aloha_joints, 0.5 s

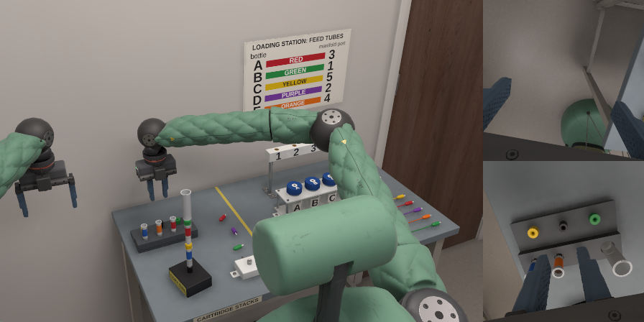R joints 111 11 -108 78 -67 82 -122, 847 121 144, 0 0 -100, 7 -100 0, 30. L joints 115 61 -99 100 104 -100 39, 751 423 237, 0 0 -100, 0 -100 0, 110. Torso joints 464. Camera -425 349 1008, 80 -31 -50, -36 -93 1
[2.012, 1.069, -1.733, 1.746, 1.811, -1.752, 0.682, 1.00, 1.942, 0.184, -1.883, 1.360, -1.165, 1.422, -2.126, 0.27, 0.464]

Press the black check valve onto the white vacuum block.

[2.012, 1.069, -1.733, 1.746, 1.811, -1.752, 0.682, 1.00, 1.879, 0.182, -1.907, 1.367, -1.217, 1.369, -2.117, 0.27, 0.464]
